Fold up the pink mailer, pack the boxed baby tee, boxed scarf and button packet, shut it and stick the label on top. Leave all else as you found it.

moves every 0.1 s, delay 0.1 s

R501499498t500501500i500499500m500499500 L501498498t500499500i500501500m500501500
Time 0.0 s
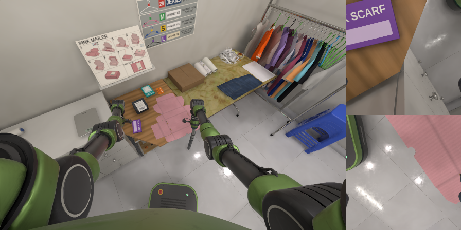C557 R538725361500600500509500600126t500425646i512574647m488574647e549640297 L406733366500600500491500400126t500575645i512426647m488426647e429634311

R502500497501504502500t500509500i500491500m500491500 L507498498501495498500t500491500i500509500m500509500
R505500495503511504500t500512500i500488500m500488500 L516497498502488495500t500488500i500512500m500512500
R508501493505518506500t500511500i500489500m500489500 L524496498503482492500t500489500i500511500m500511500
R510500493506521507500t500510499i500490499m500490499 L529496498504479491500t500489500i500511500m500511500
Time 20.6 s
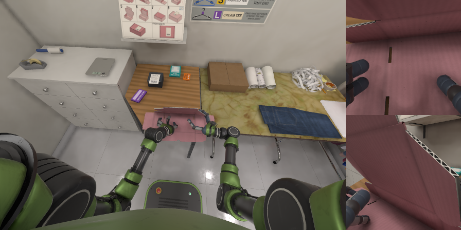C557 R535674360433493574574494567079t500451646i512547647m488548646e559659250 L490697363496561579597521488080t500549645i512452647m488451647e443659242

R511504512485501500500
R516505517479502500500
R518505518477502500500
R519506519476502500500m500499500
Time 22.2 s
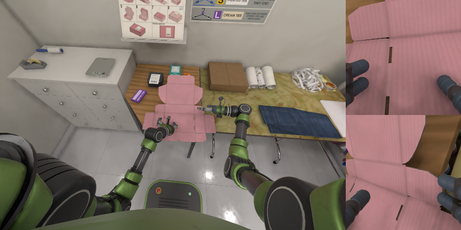C557 R555681383438559552579550537079t500451646i512548647m488548647e572649282 L490697363496561579597521488080t500549645i512452647m488451647e443659242

R503535526
R488531522
R474517513t500495500i500505500m500505500
R467501502500500499500t500494500
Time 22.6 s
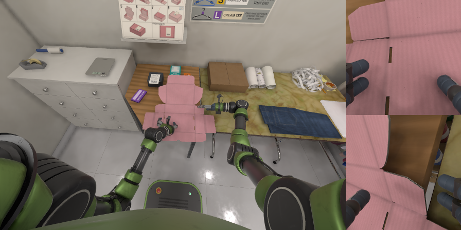C557 R554691390438564546579554530079t500451646i512548647m488548647e574643291 L490697363496562579597521488080t500549645i512452647m488451647e443659241

R467490494 Lt500516499
R469484490t500493499i500507499m500507499
R471484490
R471493496502499498500t500491500i500510500m500510500
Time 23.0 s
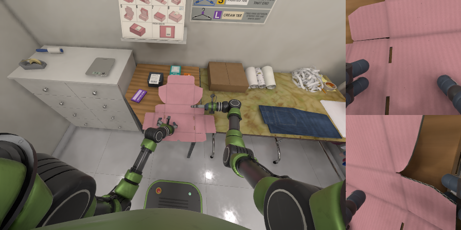C557 R543688389439565546579553530094t500444646i512555647m488556646e568647286 L490697363496561579597521488080t500549646i512452647m488451647e443659242

R471504503503498495500t500493500m500508500 Lt500516498
R471512508504498493500i500505500m500507500
R472514509505497493500t500496500i500503500m500505500
R479513502509495492500t500494500i500505500m500506500
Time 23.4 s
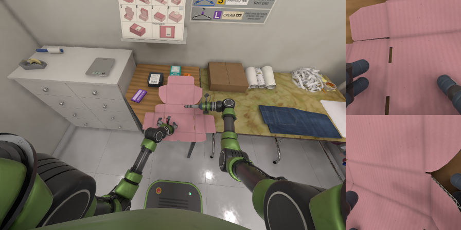C557 R534689390442567547582547533111t500436646i512563647m488567646e564648286 L490697363496561579597521488080t500549646i512452647m488451647e443659242

R487510495513491491500m500505500
R494509488516489490500
R496508486518487489500
R497508486518487490500m500499501
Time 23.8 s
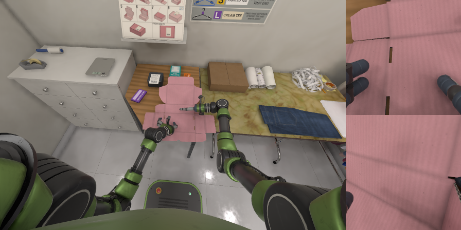C557 R529692388445566551582532547122t500431645i512568647m488572646e563650283 L491697363496561579597521488080t500549646i512452647m488451647e443659242

R498507486518487489500m500497501
R498507486518487490500m500496501
R499507485518487489500
R500506484518488489500m500498500
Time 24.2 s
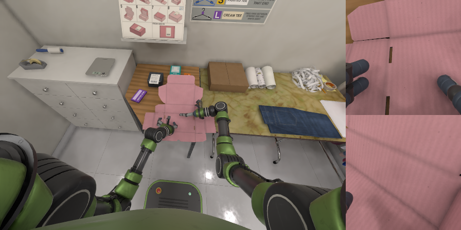C557 R528694384445561556576510564122t500431645i512569646m488570647e562652278 L490697363496561579597521488080t500549646i512452647m488451647e443659242

R501505482517489489500
R501503480515490491500i500496501
R501502478512491493500i500494502
R502503479509492494500i500492503
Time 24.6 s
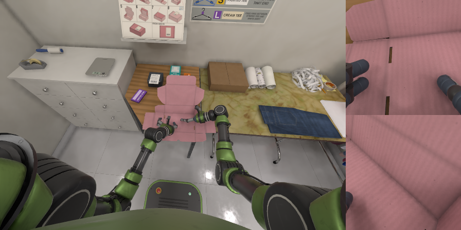C557 R529696378444556561567488573123t500431645i512574644m488568647e561655271 L490697363496561579597521488080t500549646i512452647m488451647e443659242

R502505481507493495500i500490503
R502509486505495496500i500489504
R501511491503496498500i500488504
R501513494i500488504
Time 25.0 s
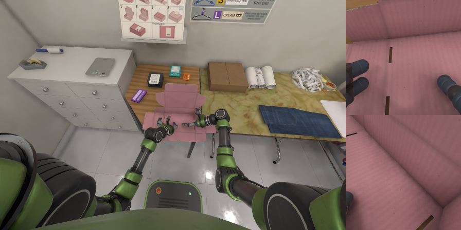C557 R530696373442553562562479576121t500432646i512573645m488568647e560656267 L490697363496561579597521488080t500549646i512452647m488451647e443659242

Ri500487504
Rt500497499i500486505
Rt500496499i500486505
Rt500495498i500486504
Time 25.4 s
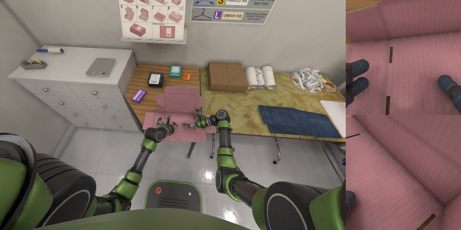C557 R530696373441552562562480576119t500434646i512571645m488568647e561656267 L491697364496561579597521488081t500550646i512452647m488451647e443659242

Ri500485504
Rt500495498i500485504
Rt500494498i500486504 L501503493499500501500
Ri500486504 L500490484499499496500
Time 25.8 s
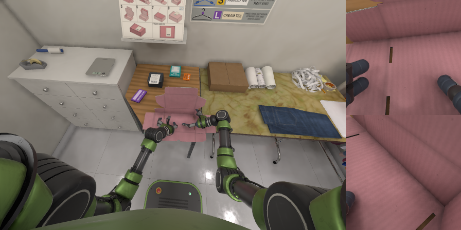C557 R530696373441552562562481576119t500433646i512569646m488568647e561656267 L490697363496561579597521488081t500550646i512452647m488451647e443659242

L498485469500498492500
Rt500494499 L495488455501498489500t500502499
L493498443502498488500t500489501
L492505438502498487500t500487502
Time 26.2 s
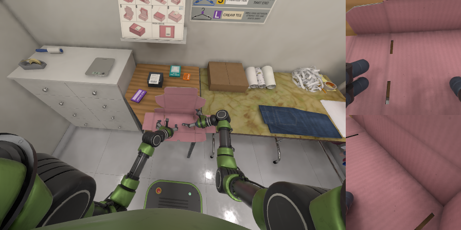C557 R530696372441552562563481576119t500431646i512567647m488568647e560656267 L489693352500562579599512490094t500562644i512452647m488451647e437657228

L493508437502498487500t500489501
Rt500494498i500489503 L493509438502497486500
L495517447502498486500t500497500
Rt500494497i500490503 L497528464502498485500
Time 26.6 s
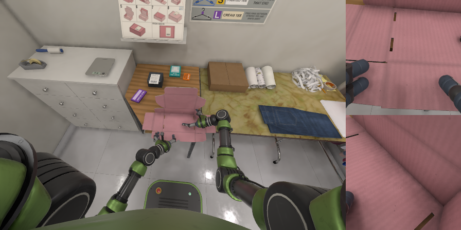C557 R530696373441552561562481576119t500431646i512567647m488568647e561656267 L488696332508559580600496493081t500550645i512452647m488451647e425649211

L499538482501499484500
L501544497501499484500
Ri500490503 L502543509502499484500
Ri500491503 L503530522502499488500
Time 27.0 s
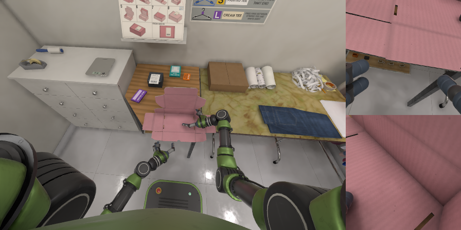C557 R530697373441552561562481576120t500431645i512567647m488568647e561656267 L488707325516557581598481494080t500549645i512452647m488451647e426648209

L503512529501499494500
Ri500491502 L502487522497498501500
L502467509494497507500
Ri500491502 L501458503491496509500
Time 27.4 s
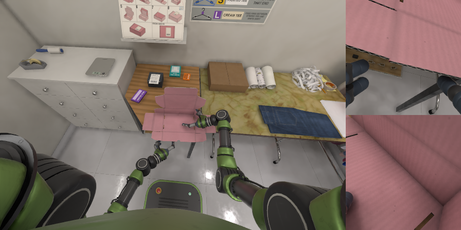C557 R530697372441552561562481576120t500431645i512567647m488568647e560656267 L489712333519556581596473496080t500549645i512452647m488451647e432651214

Ri500492502 L501457504491495510500
Ri500493502 L501460509490494510500
L502463515488492512500t500502500
Rt500495499 L502466522486490513500
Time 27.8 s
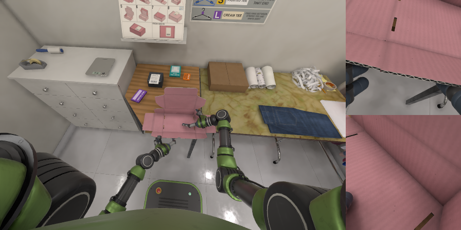C557 R530697373441552561562481576120t500431645i512566647m488568647e561656267 L489699334508566575599485502079t500547646i512452647m488451647e429652217

Ri500494502 L502472532485490511500t500503500
L502479537486491508500
L501486530490494505500t500503500
Ri500494502 L498494516496497502500
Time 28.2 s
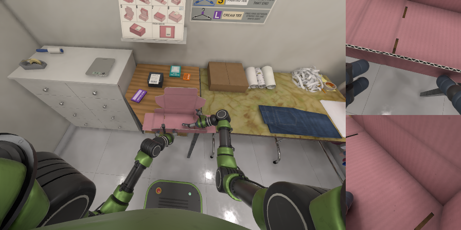C557 R530697373440552561562481576120t500431646i512567647m488568647e561656268 L489690343493577563599498513080t500549646i512452647m488452647e436657232

L483503495504501498500
L467510480509503494500
L453514473509504494500
L449513475505506497500t500499500
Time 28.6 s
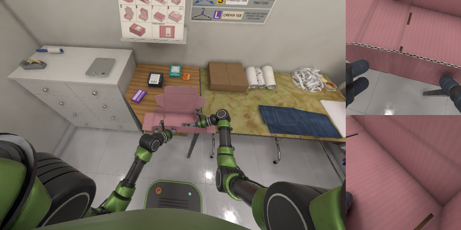C557 R530697373440552561562482576121t500430646i512568647m488568647e560656267 L485691342495577564599497511083t500552645i512452647m488452647e435656226

Ri500494502 L451507487498507503500
L454503497491509508500t500498500
L456501505486509511500
L458500509484509512500
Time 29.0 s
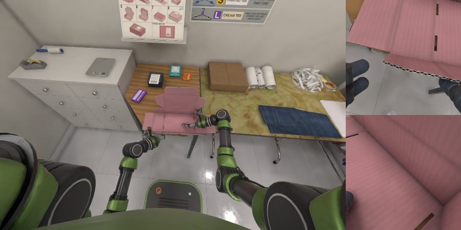C557 R530697373440552561562482576120t500431646i512568647m488568647e561656267 L467694337500577564600499502082t500550645i512452647m488452647e445654217

L468493520485506508500t500499500
L483485532486503503500
Rt500494498 L502480541486500499500
L519480542485499497500t500499500
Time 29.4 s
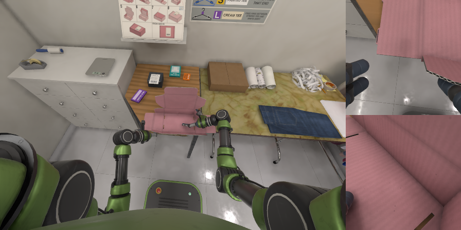C557 R530697372440552561562482576120t500431646i512568647m488568647e561656267 L458692342497585552600507494081t500550645i512452647m488452647e448657229

L534483533484499497500
L543488520484499496500
L547495502485500496500
Rt500494497i500494501 L545502486486500495500
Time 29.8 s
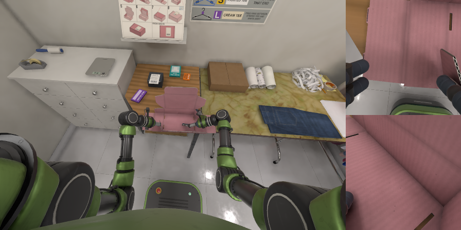C557 R530697372440552561562482576120t500431646i512568647m488568647e561656267 L468686353500594534600502494079t500548646i512452647m488452647e447660254

L539511473487500496500t500501500
L531517468488500496500
Rt500494498 L520515475t500502500
Ri500494502
